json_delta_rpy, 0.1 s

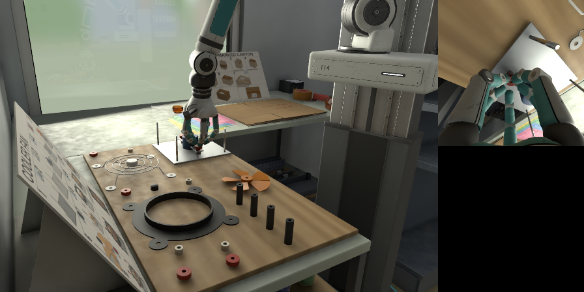R 373 -353 887, -3 -12 -99, -49 -87 12, 22, tips 0 -17 145, 16 -8 143, 14 15 145, -14 14 144, -18 -5 144. Base. Camera 1072 445 1243, -66 -67 -33, -71 70 1

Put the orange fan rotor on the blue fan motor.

{"arm": {"position": {"x": 0.8, "y": 5.7, "z": 2.5}, "rotation": {"roll": 0.3, "pitch": 0.0, "yaw": 1.1}, "grip": 0.23, "thumb": {"thumb_x": 0.0, "thumb_y": -5.4, "thumb_z": 0.8}, "index": {"index_x": 6.0, "index_y": -1.4, "index_z": 1.4}, "middle": {"middle_x": 2.0, "middle_y": 3.8, "middle_z": 0.4}, "ring": {"ring_x": -1.5, "ring_y": 4.5, "ring_z": 1.0}, "little": {"little_x": -4.9, "little_y": -2.0, "little_z": 0.9}}}
